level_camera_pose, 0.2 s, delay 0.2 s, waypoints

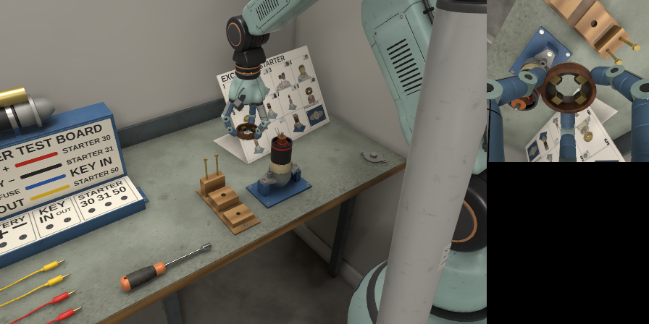R 7 510 843, 0 100 0, -71 0 70, 53, tips 0 -34 146, 31 17 146, -30 17 146. Base. Camera 744, 0 59 81, 100 1 0
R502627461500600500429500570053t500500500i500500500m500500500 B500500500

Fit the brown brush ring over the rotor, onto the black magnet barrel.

R522627469500600500428500569039t500513496i483490494m516491494
